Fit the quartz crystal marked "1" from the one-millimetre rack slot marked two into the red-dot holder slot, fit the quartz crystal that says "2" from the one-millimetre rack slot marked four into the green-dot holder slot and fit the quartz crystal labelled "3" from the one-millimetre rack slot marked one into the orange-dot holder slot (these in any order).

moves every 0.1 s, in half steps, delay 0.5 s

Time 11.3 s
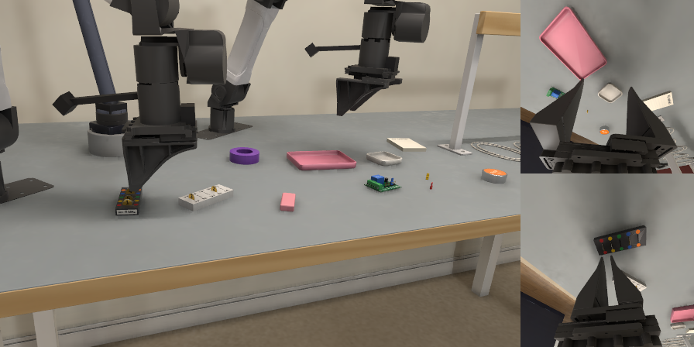C520 R460563403507600495485506599012 L548548486498600500554501584075

R547514532503540500500
R531512519503520497500
R517508511
hold
R507504507
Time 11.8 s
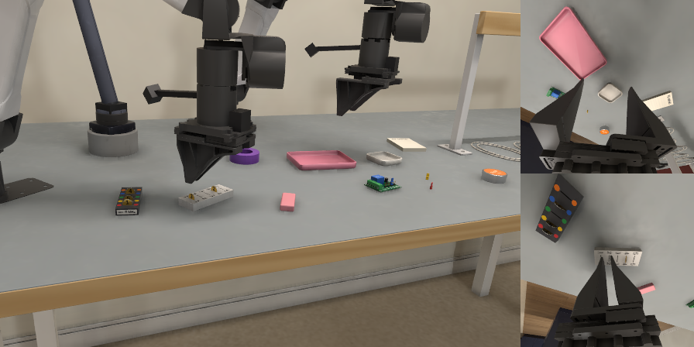C520 R481564416503600496549502587012 L548548486498600500554501584075

hold
hold
R507508507
R509514506
R506518506
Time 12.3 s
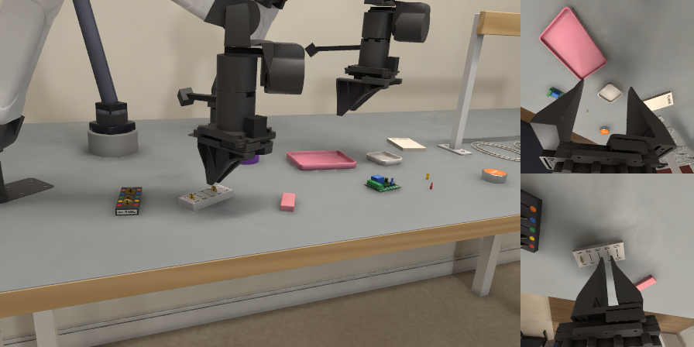C520 R486565419504600497559500580012 L548548486498600500554501584075

R500520506501500501500
R496520504
R492520503
hold
R494514506501500504500
R496512504
hold
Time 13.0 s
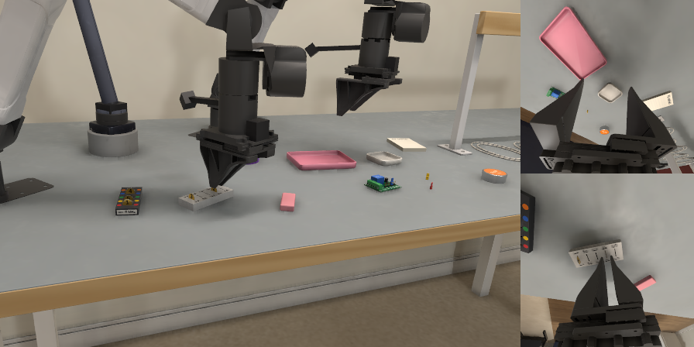C520 R487567419505600497559500581012 L548548486498600500554501584075

hold
R497504503501500501497
R499500501500500500500
R500500503500500500497
hold
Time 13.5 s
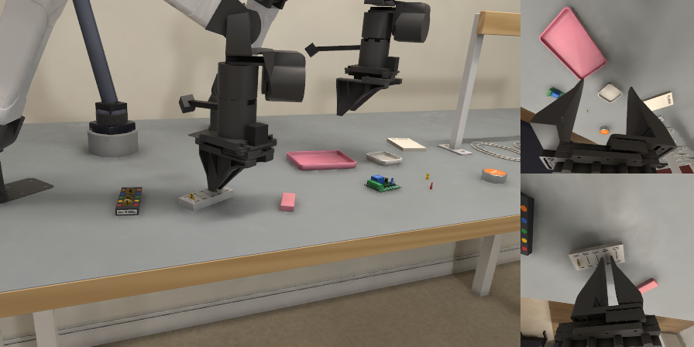C520 R486568419504600497559500580012 L548548486498600500554501584075

R500500503
hold
hold
hold
hold
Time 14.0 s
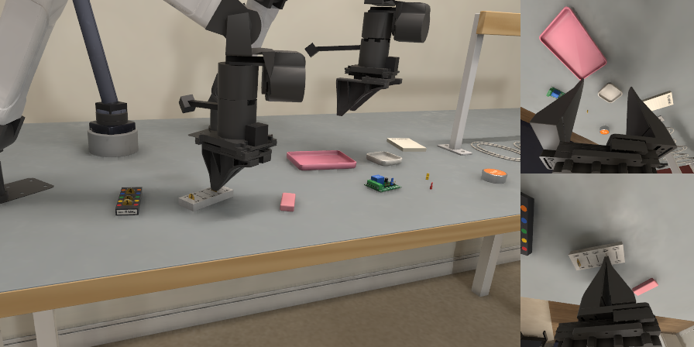C520 R486568419504600496559500580000 L548548486498600500554501584075

hold
hold
hold
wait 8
R501496504501500501500
R502488507
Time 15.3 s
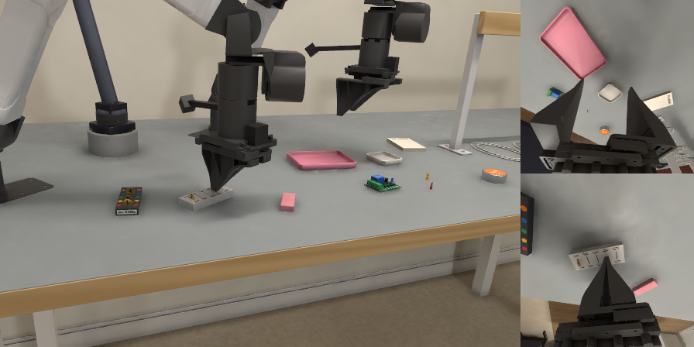C520 R486568419504600496559500580000 L548548486498600500554501584075

R504472507503498500500
R500458503501490496500
R474460489497470494500
R442468477494448494500
R406482467491422497500
R386494462491404497500
R386506462492404500500
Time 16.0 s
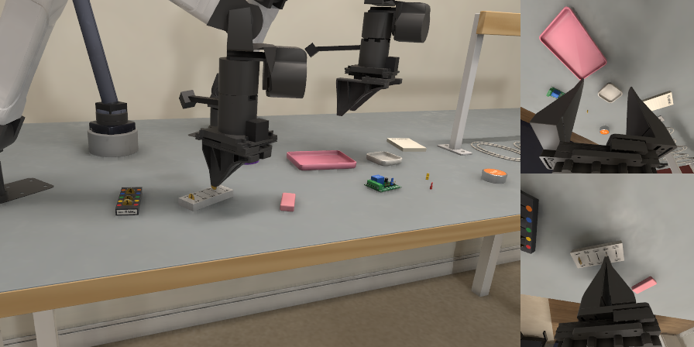C520 R486566419503600497559501581000 L548548486498600500554501584075

R400512465493414499500
R435514476494442500500
R463512486496468499500
R487508496499486499500
hold
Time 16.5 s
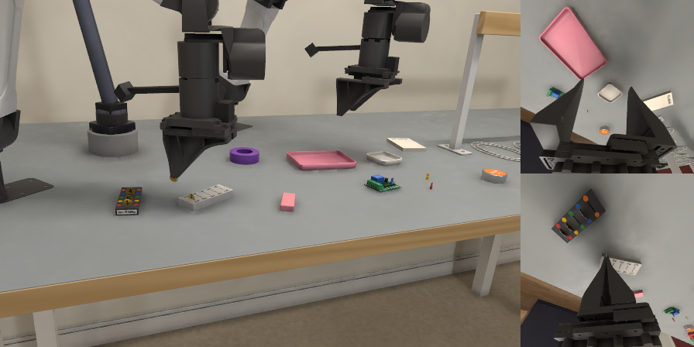C520 R468562413508600495509504599000 L548548486498600500554501584075

hold
hold
hold
R497506500500502503500
R494514503500506506500
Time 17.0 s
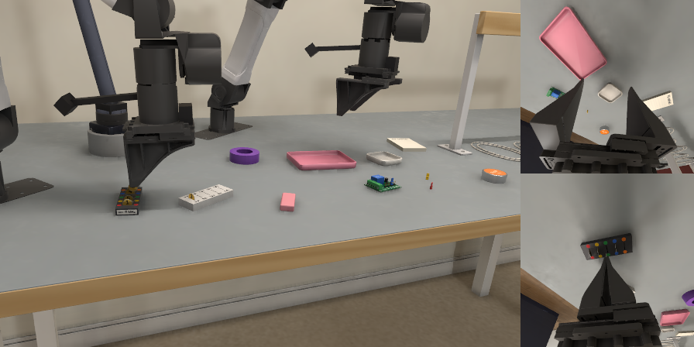C520 R457564409508600496476506597000 L548548486498600500554501584075

R493518504500508508500
R493520502499506510500
R492520500499502510500
R492520500499500510500
R494516500499498507500
R499512499499494504500
R500510500
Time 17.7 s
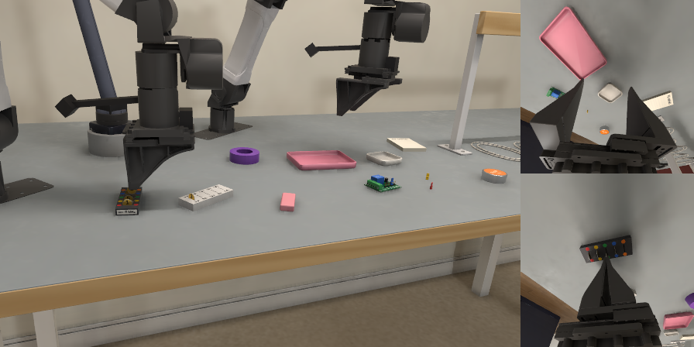C520 R456566409505600495479506598000 L548548486498600500554501584075

R500510500500494503500
hold
hold
hold
hold
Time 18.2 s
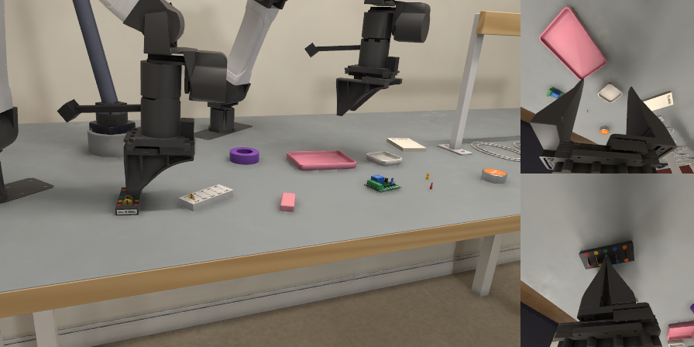C520 R455569409501600495477505597000 L548548486498600500554501584075

hold
hold
hold
hold
hold
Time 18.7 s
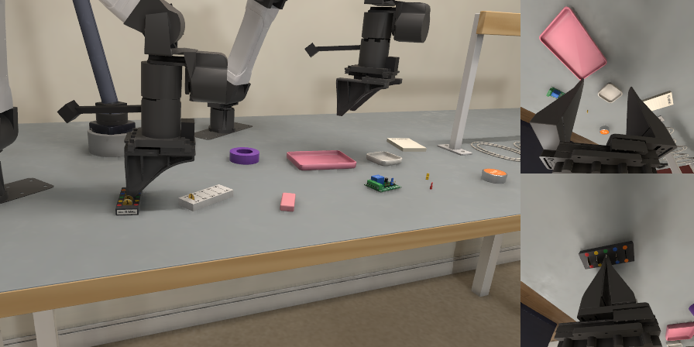C520 R455569409500600495476505597000 L548548486498600500554501584075

hold
hold
R500504500500498500512
R500502500500500500500
R500502500
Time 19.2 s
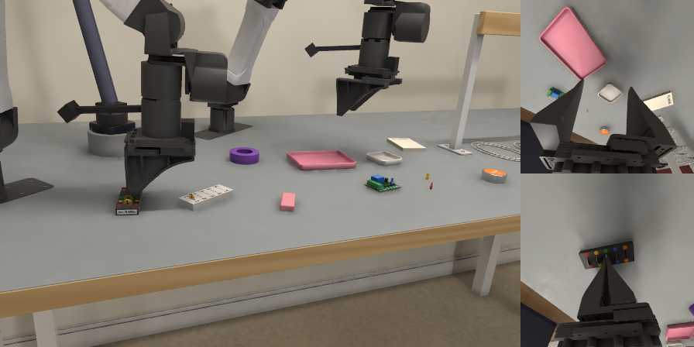C520 R455569409500600495476505597000 L548548486498600500554501584075

R501502501
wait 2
R503490500500498497500
R503478500
R504466499500502497500
R511462500501510496500
R530470501501530496500
R551480502503554497500
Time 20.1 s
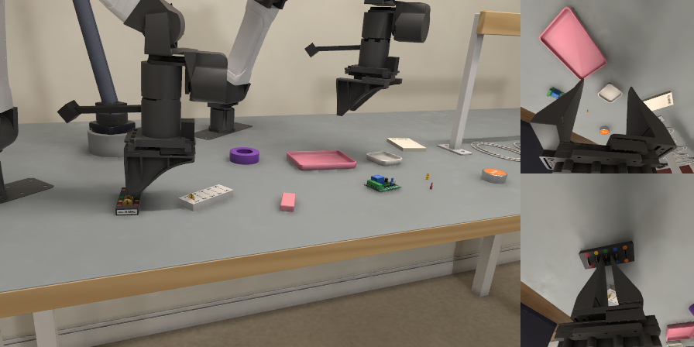C520 R455569409500600495476505597012 L548548486498600500554501584075

R575492503504580499500
R588502504506596497500
R593510504504596493500
R588514502503586491500
R565514502503558494500
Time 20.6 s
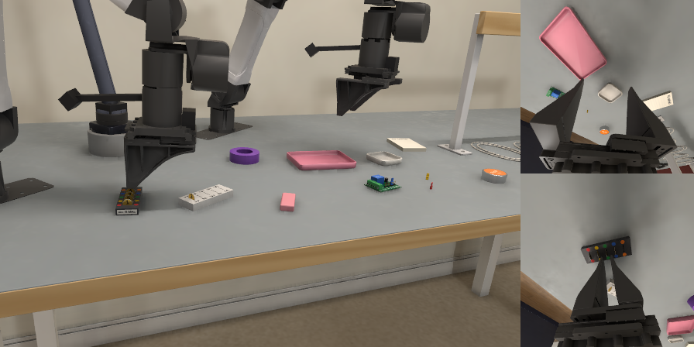C520 R458563409501600495487505599012 L548548486498600500554501584075

R538510501503532497500
R517506500
R508504500501506499500
R508502500
hold
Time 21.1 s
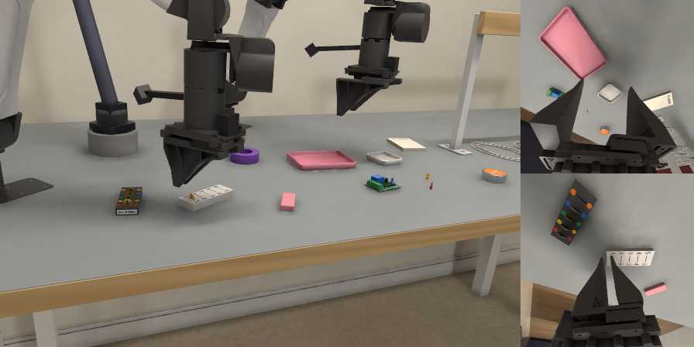C520 R477564410503600497553501585012 L548548486498600500554501584075

hold
R501504499501500499500
R496506496503498497500
R491516494503498500500
R489524495501498504500
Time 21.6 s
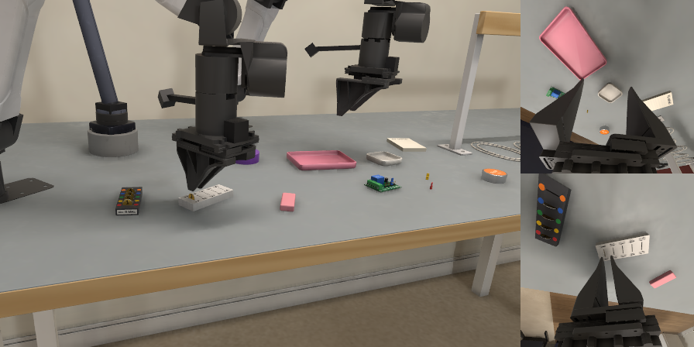C520 R479565409503600497560501580012 L548548486498600500554501584075

R491520497
R496518499
R496516499
hold
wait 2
R497506500501500501497
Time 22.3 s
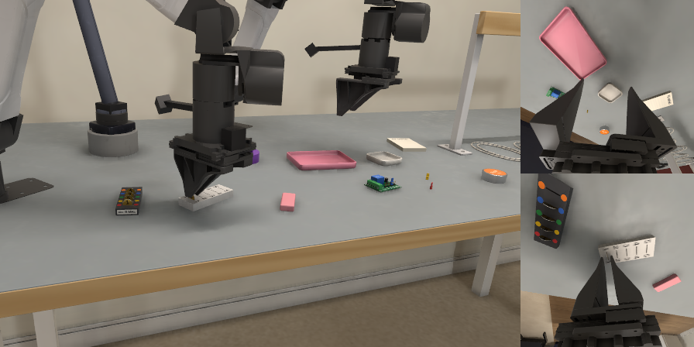C520 R478568409503600497559500581012 L548548486498600500554501584075

R500500500500500500500
R500500500500500500497
hold
R500500500500500500497
hold
hold
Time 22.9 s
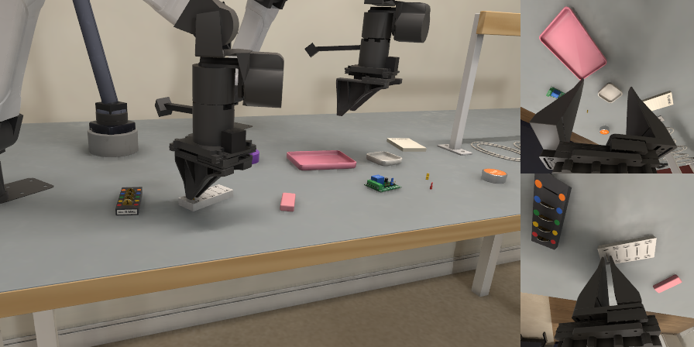C520 R478568409504600497559500581009 L548548486498600500554501584075

hold
R501496501501500501500
R503488503
R504470504501496499500
R500456506500492497500
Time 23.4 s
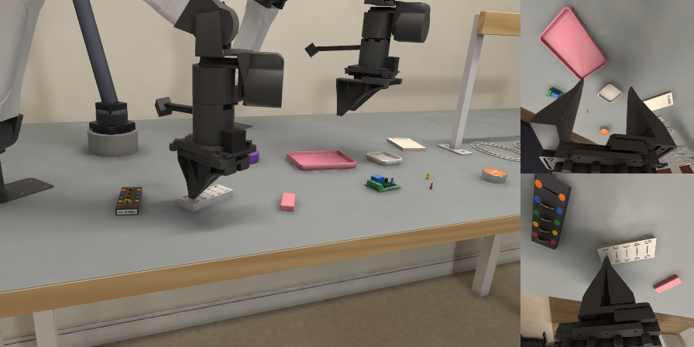C520 R478568409504600497559500581000 L548548486498600500554501584075

R476458510499472496500
R448464516496448496500
R424478521494420494500
R410494524493404496500
R410508524493404496500
R420514520493416496500
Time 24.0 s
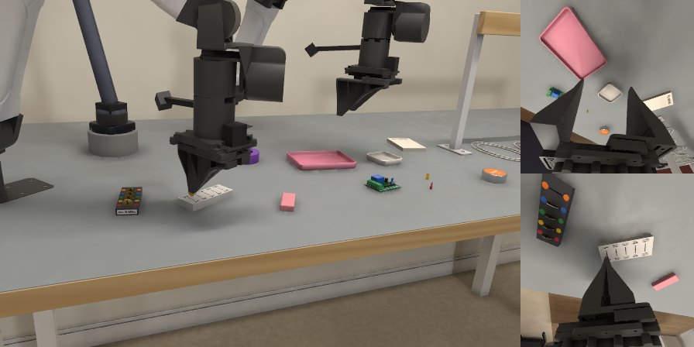C520 R478565409502600497558501582000 L548548486498600500554501584075

R445514514496442496500
R472510506497468497500
R492506500
hold
hold
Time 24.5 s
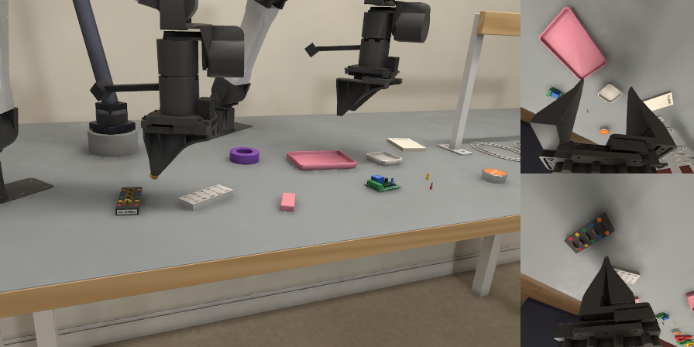C520 R460562415508600497495504600000 L548548486498600500554501584075

R499500499
hold
hold
hold
R503504500500502500500
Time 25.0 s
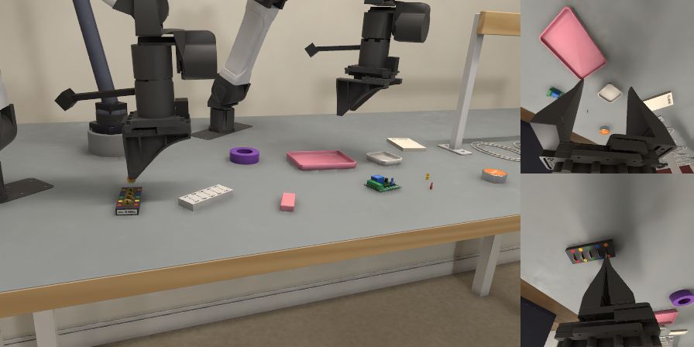C520 R455564417509600497476505597000 L548548486498600500554501584075

R503510503500506503500
R501516504
R501518501499504504500
R500520500497502506500
R494522500497500509500
R494518500497498509500
R497512500499496504500
R501510501499494501500
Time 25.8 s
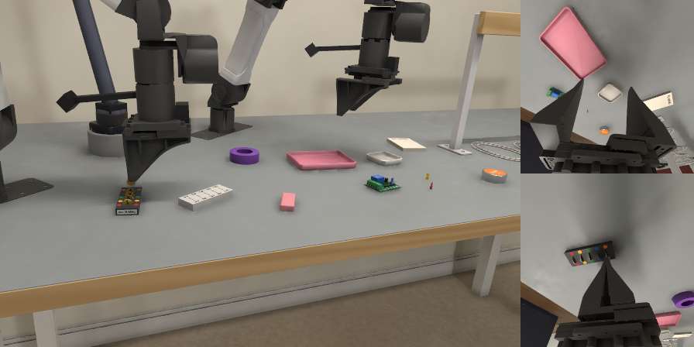C520 R455565417507600497478504597000 L548548486498600500554501584075

R503510500
hold
hold
hold
R501504501500498500512
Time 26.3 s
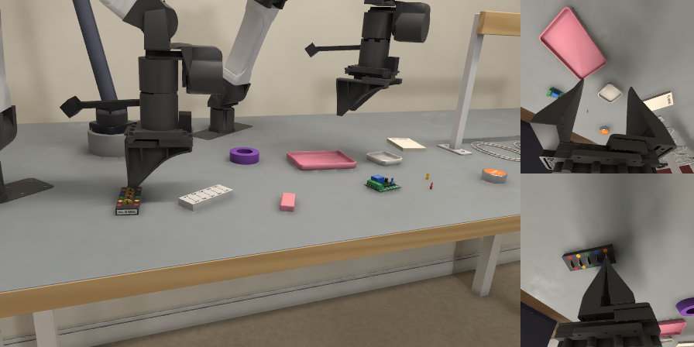C520 R454568417504600497477504597000 L548548486498600500554501584075

R503500500501500499500
hold
R501500501
hold
hold
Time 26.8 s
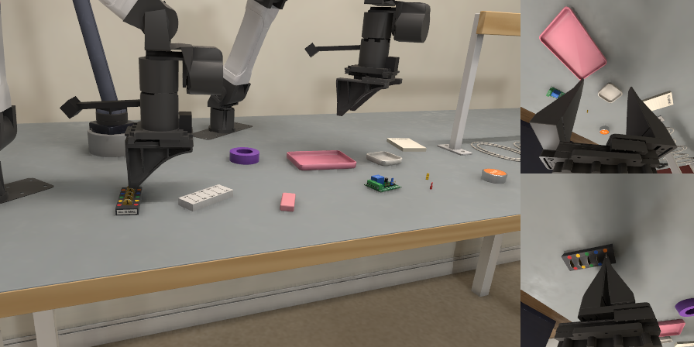C520 R454568417504600497476504597000 L548548486498600500554501584075

hold
hold
hold
R501486499
R500472497500498497500
R497458500
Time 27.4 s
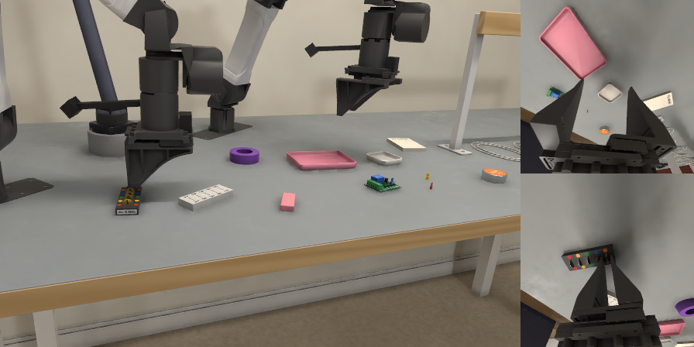C520 R454568417504600497477504597012 L548548486498600500554501584075

R496448499
R486440497501500496500
R472436498500502497500
R460438492
R456446491500502497500
R462456491
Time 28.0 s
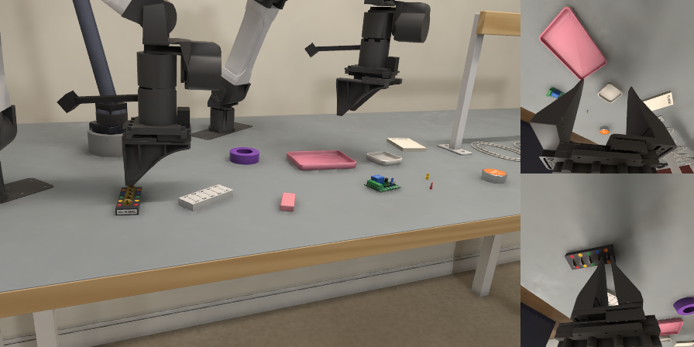C520 R453565417503600496476504597012 L548548486498600500554501584075

R470468493
R482480496
hold
hold
hold
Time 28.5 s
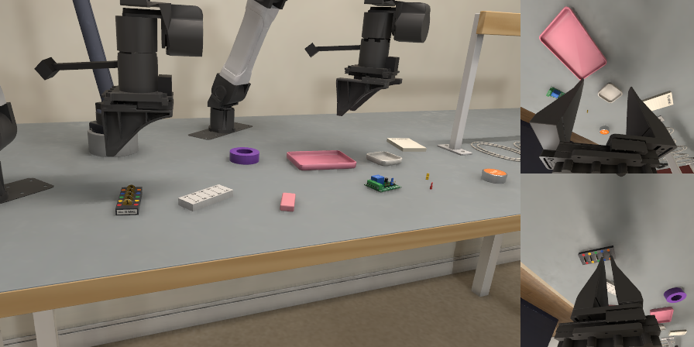C520 R446553415503600496477504597012 L548548486498600500554501584075

hold
hold
hold
hold
hold
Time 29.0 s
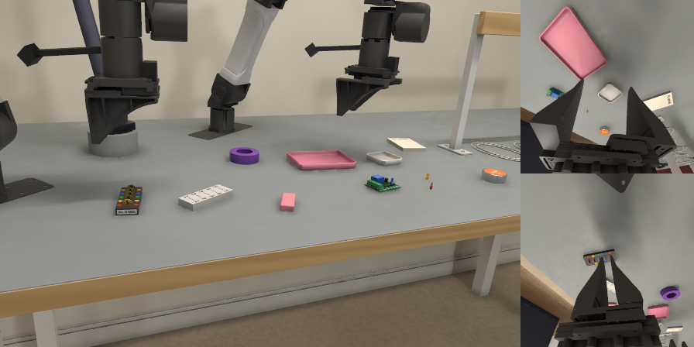C520 R442549414504600497477504597012 L548548486498600500554501584075

hold
hold
hold
hold
hold
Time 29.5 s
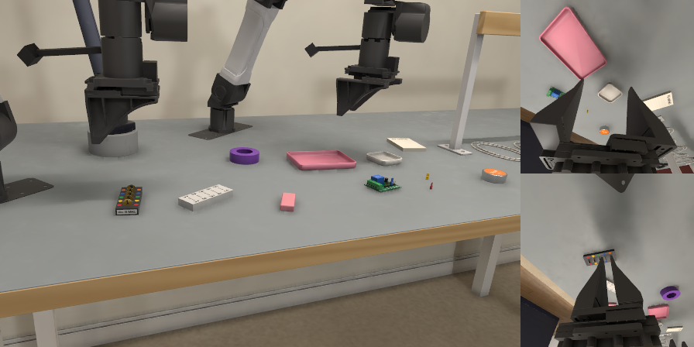C520 R442549414504600497477504597012 L548548486498600500554501584075

hold
hold
hold
hold
hold
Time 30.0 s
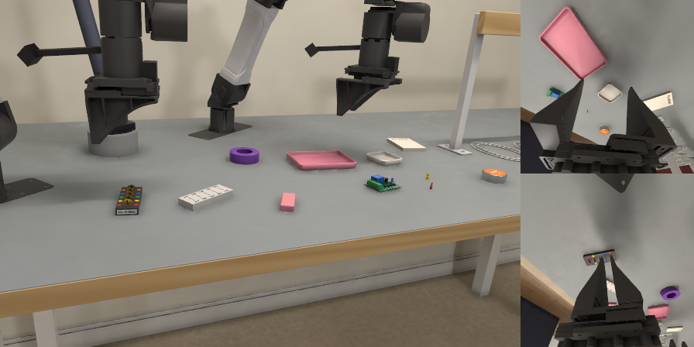C520 R442549414504600497477504597012 L548548486498600500554501584075

done
